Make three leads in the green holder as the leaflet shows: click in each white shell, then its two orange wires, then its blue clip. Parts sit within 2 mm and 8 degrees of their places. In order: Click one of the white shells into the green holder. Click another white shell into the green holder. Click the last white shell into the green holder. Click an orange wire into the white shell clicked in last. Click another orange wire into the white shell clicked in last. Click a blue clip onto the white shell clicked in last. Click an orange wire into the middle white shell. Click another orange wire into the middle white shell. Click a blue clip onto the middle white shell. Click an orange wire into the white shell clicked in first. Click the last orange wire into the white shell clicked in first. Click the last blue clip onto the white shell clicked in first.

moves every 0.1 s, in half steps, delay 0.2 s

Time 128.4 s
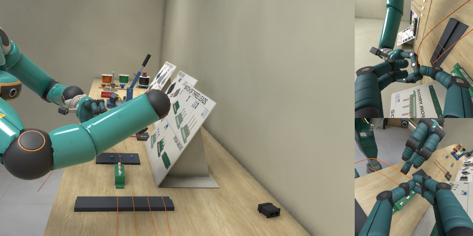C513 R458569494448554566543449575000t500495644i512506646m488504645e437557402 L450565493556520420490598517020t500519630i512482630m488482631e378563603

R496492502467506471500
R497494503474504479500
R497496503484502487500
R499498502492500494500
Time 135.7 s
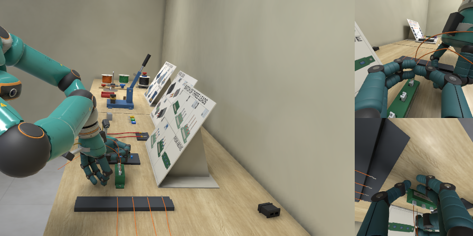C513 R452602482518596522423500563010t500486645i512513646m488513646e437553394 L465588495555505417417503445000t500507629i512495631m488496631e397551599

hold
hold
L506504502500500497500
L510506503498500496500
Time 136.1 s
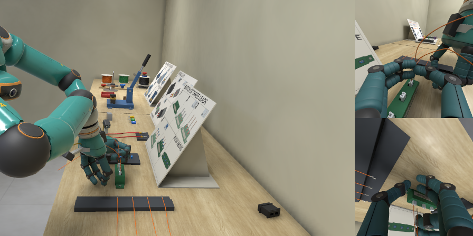C513 R452602482518596522423500563010t500486645i512513646m488513646e437553394 L465588495555505417417500445000t500507629i512495631m488496631e397550598

L507506503497500495500
L503506503497500495500
L502506501
hold
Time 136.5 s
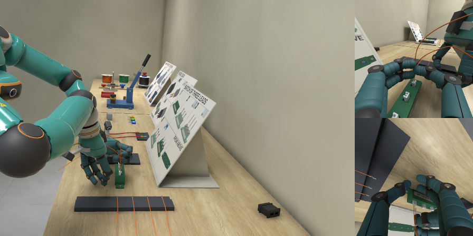C513 R452602482518596522423500563010t500486645i512513646m488513646e437553394 L467589496555502417417502445000t500507629i512495631m488496631e398551597

hold
hold
hold
hold
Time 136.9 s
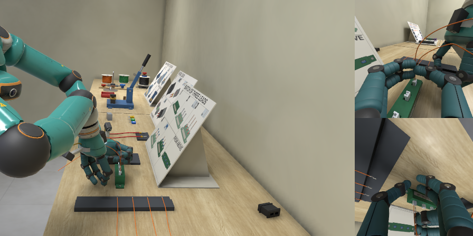C513 R452602482518596522423500563010t500486645i512513646m488513646e437553394 L467590496555501417417502445000t500507629i512495631m488496631e398551597

L500502500
L500504500501498498500
L500508500
L500508500
L500508500
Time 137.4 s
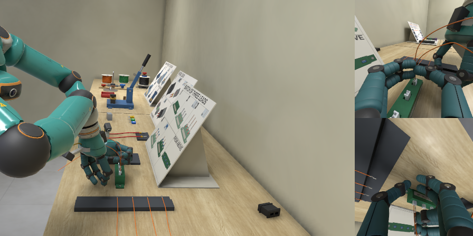C513 R452602482518596522423500563010t500486645i512513646m488513646e437553394 L467591496556501417417503444000t500507629i512495631m488496631e398552597

L500508500
hold
R500500500
hold
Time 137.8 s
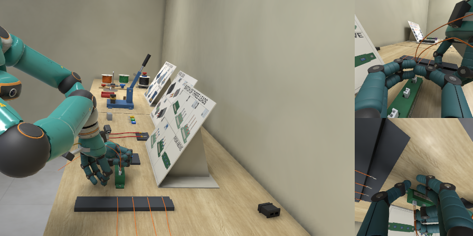C513 R452602482518596522423500563010t500486645i512513646m488513646e437553394 L467592496556501417417503444000t500507630i512495631m488496631e398553596

hold
L500506500t500493496i500506497m500505497
L500510500m500506496
L499512502i500506496
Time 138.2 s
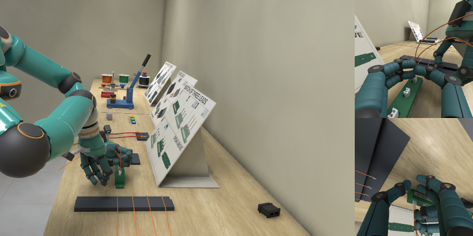C513 R452602482518596522423500563010t500486645i512513646m488513646e437553394 L467592496556501417417503444000t500508630i512495631m488496631e398553596

L500512503500500500500t500493495i500507496
L499512502
hold
hold
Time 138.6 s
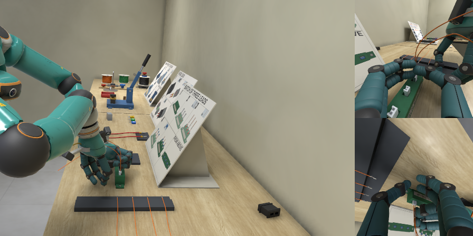C513 R452602482518596522423500563010t500486645i512513646m488513646e437553394 L467593496556500417417503444000t500507629i512495631m488496631e398553595

hold
R499486492496500505500 Li500506496
R501472483491498508500 Lt500497497i500503497m500502497
R520462470484498513500 Lt500503499i500496499m500495499
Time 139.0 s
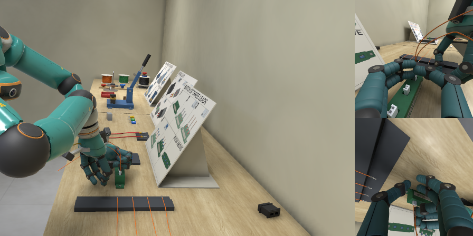C513 R452602482518596522423500563010t500486645i512513646m488513646e437553394 L467594496556500417417503444000t500507629i512496631m488496631e398554595

R537460458480498515500 Lt500508501i500491500m500491500
R555476452479496516500 L502504501506500502500t500509501i500490500m500490500
R563500451481496518500 L502498501512500504500t500506501
R554516459483498515500 L502494501522500508500i500497500
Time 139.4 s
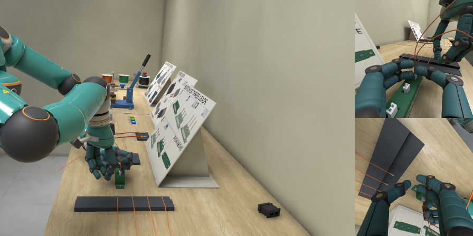C513 R456595475510599512422500562010t500486645i512513646m488513646e440545394 L467595496556501417417503444000t500509629i512493630m488493630e398554595

R540520470487498510500 L502494501531500510500m500499500e482492519
R520514485 L502494501528500510500e484498513
L495494496519502508500
L495494493516504505500
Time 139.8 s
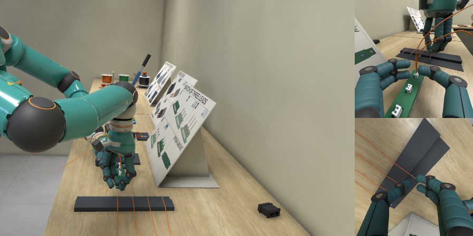C513 R468597466498600499420499560010t500486645i512513646m488513646e442541396 L467594496556519419417508445013t500515630i512486630m488486630e396552598

L500494497518502507500
L503496503519502508500
L502498501525502510500
L502496501531502512500
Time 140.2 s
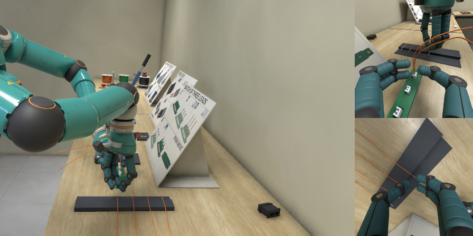C513 R468597466499600499420500560010t500486645i512513646m488513646e442541396 L467593495553532421415511448013t500516630i512486630m488486630e403541598

L504494501538504513500
L500494500541506516500
L503492500543506517500e549352385
L503492500545506518500e535360364
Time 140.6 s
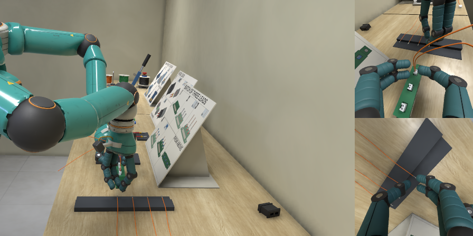C513 R468598466499600499420500560010t500486645i512513646m488513646e442541396 L467593495547555430413515453013t500516630i512486630m488486630e417515589

L506492499543506520500e518378357
L506490499543508520500e503402363
L503492497543508520500
L501496498542508521500
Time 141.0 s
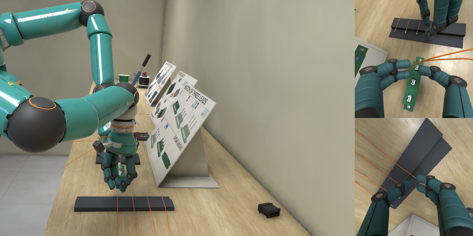C513 R468598466499600499420500560010t500486645i512513646m488513646e443541396 L467593496536576446409516461013t500516630i512486630m488486630e424486563

L503494497540510520500e495482424
L503494497540510520500
L503494497539510521500e506516458
L501498493536510522500e511530473
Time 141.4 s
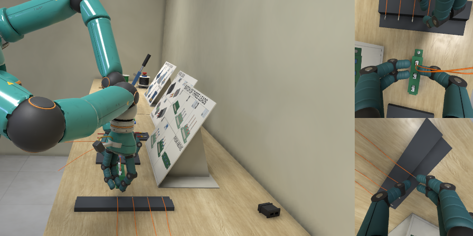C513 R468597466499600499420500560010t500486645i512513646m488513646e442541396 L467592496518595474404511474013t500516630i512486630m488486630e423476541

L501500498529508518500
L500500500520504514500e509526489
L501494498511502506500
hold
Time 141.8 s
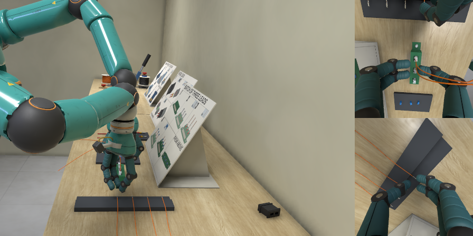C513 R468598466499600499420500560010t500486645i512513646m488513646e442542396 L467591496502600497402502482013t500516630i512486630m488486630e425481534

R498502499499500502500
hold
hold
hold
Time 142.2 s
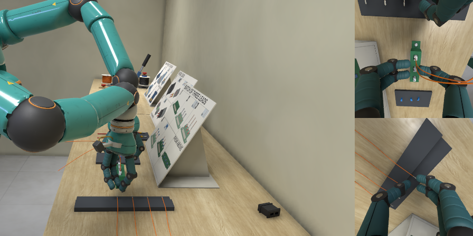C513 R468598466498600499420500560010t500486645i512513646m488513646e442541396 L467591496501600500402501482013t500516630i512486630m488486630e426483533

Lt500494499i500505500m500505500
Lt500494499
Lt500495500i500505500
Lt500497500i500505500m500505500
Lt500497500i500505500m500505500
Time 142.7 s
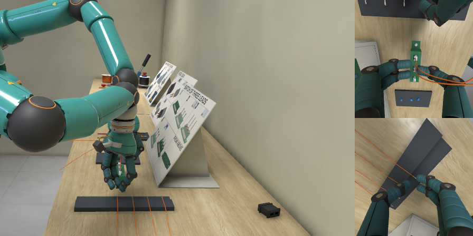C513 R468597466498600499420500560010t500486645i512513646m488513646e442541396 L467591496501600500402501482006t500512629i512489630m488489630e426483533

Lt500497500i500505500
Lt500496500i500505500m500505500
Lt500496500i500505500m500505500e504506508
L503502500t500496500i500504500m500505500
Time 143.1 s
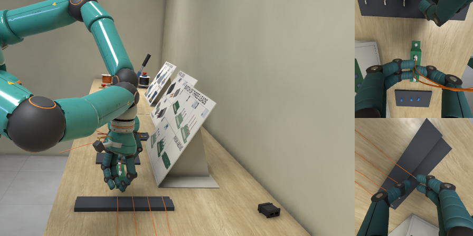C513 R468597466498600499420500560010t500486645i512513646m488513646e442541396 L467591496501600500402501482000t500509629i512494631m488493630e426483533

L504504501t500495500
L506504499t500499499i500501499m500501499e505512509
L504508498t500494496i500505497m500505497e507518513
L504512501t500489492i500509494m500509494e507518511
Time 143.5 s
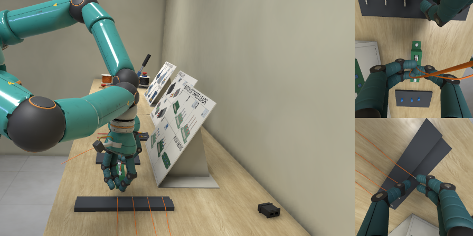C513 R468598466498600499420500560010t500486645i512513646m488513646e443541396 L467591496501600500402501482000t500506630i512498631m488497631e426484535

R502500501 L504514501t500486489i500512492m500512492e505516509
L500518500i500510494e508520506
L500518500t500489492i500508495e505516507
L499522502t500490494e506520505
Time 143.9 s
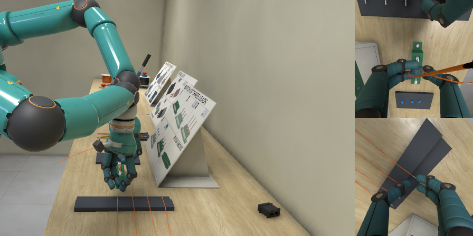C513 R468597466499600499420500560010t500486645i512513646m488513646e443541396 L468592496501600500402501482000t500503629i512501629m488498630e427487537

L496528502e508524506
L495532503m500509495
L495536503
L496536505t500492498i500506497
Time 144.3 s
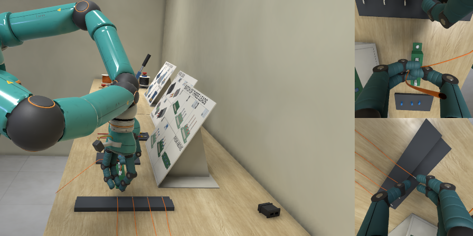C513 R468597466499600499420500560010t500486645i512513646m488513646e442541396 L468594495501600499402501482000t500501624i512503627m488500628e428489539

L495538506
L495538506m500508497
hold
Lt500494499
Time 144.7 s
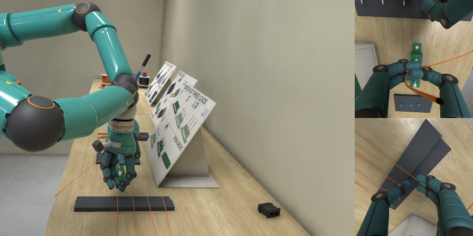C513 R467597466499600499420500560010t500486645i512513646m488513646e443541396 L467595495502600499402502482000t500500623i512504626m488501627e428490539

hold
L500520503i500503498
hold
L500516503t500499500i500498500m500503498
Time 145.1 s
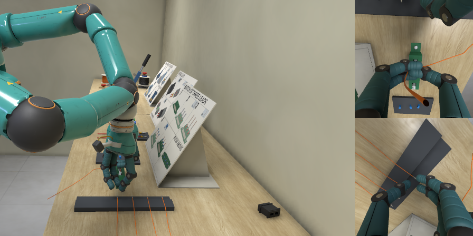C513 R467597466499600499420500560010t500486645i512513646m488513646e443541396 L466597495501600499402501482000t500499623i512506626m488501628e429491539

L500510503t500509504i500487503m500493501
L500496503500508500500t500517507i500483504m500485503
L502478501500518500500t500519508i500483504m500484504
L503460500500538500500t500520507i500482504m500485504
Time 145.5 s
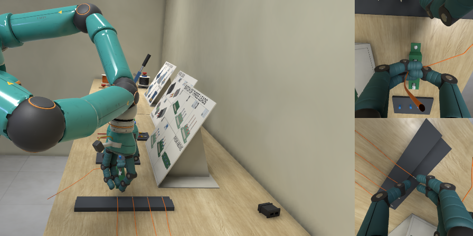C513 R468598466498600499420500560010t500486645i512513646m488513646e443541396 L466597495501600499402501482000t500499623i512505626m488501627e429491539

L502450501500560503500t500514504i500490502
L498454512500574503500t500505501e495486532
L495468525500580503500t500498499e494490539
L487490548499582504500t500496499e495500557
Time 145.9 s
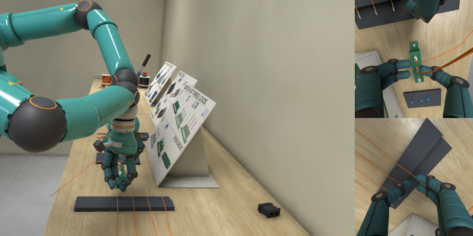C513 R468597466499600499420500560010t500486645i512513646m488513646e443541396 L467591495501600499400501503015t500518630i512487630m488486630e428488543

L477514569499582504500t500496499e495510573
L473528581497582503500e491516581
L470532584497584503500e487518580
L473530581497584503500e484520574
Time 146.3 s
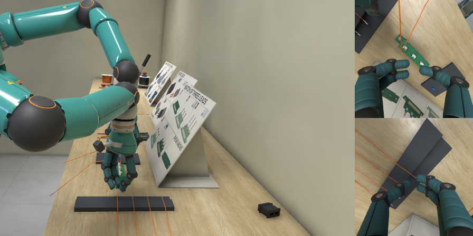C513 R468597466498600499420500560010t500486645i512513646m488513646e443541396 L464586505499600499424500565017t500518630i512484631m488484631e426487555

L474532577497584503500e483524569
L475530572497582503500e478522565
L476528571497582503500e477522561
L477524566495580503500e476520555
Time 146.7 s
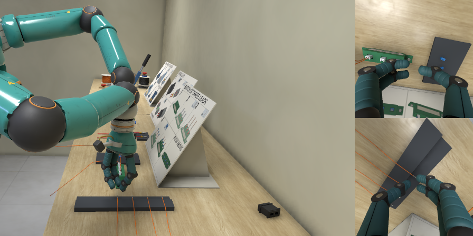C513 R468597466499600499420500560010t500486645i512513646m488513646e443541396 L459592521497600498469501595016t500517629i512484631m488484631e423491572

L475526562495574503500e477520551
L485516547497556500500
L490512528499536502500
L494506513499518502500
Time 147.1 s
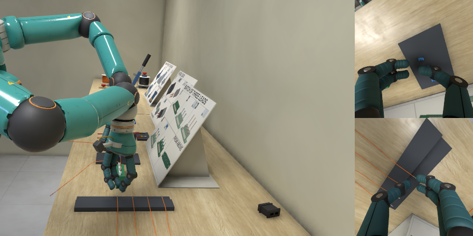C513 R468598466498600499420500560010t500486645i512513646m488513646e443541396 L453598537494600497535505594016t500517629i512484631m488484631e417496584

L499502504
hold
hold
hold
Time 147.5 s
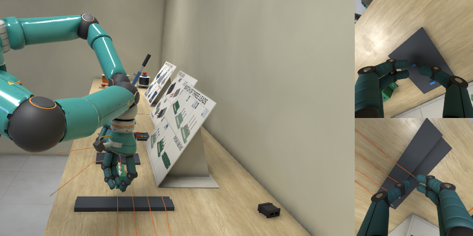C513 R468597466499600499420500560010t500486645i512513646m488513646e443541396 L451600541493600497551506586016t500517629i512484631m488484631e415497588

L498510499
L497518497503498500500
L498524496
L498524496500498500500
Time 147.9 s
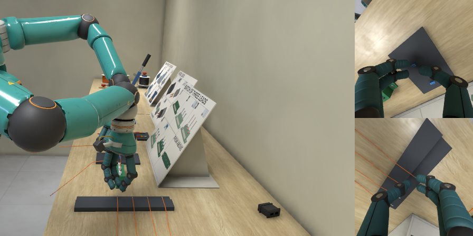C513 R468597466499600499420500560010t500486645i512513646m488513646e443541396 L451600541493600497550506586016t500517629i512484631m488484631e416498587

L497522497
L498516499
L500512500
L500510500
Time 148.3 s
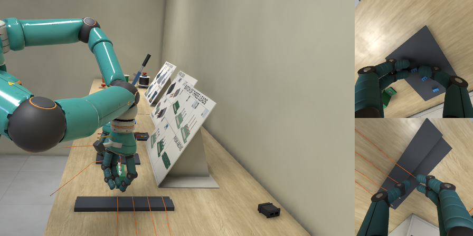C513 R468597466498600499420500560010t500486645i512513646m488513646e443541396 L451605541493600498549505587016t500517629i512484631m488484631e417501586

hold
hold
Lt500497501i500504500m500504500
Li500505500
Lt500497501i500505500m500504501
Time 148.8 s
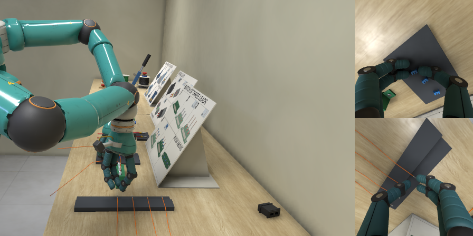C513 R468597466498600499420500560010t500486645i512513646m488513646e443541396 L451607541493600498549505587015t500517629i512484631m488484630e418502586

Lt500497501i500505500m500504501
Li500505500m500504501
Lt500502501i500505500m500500501
Li500505500m500499500
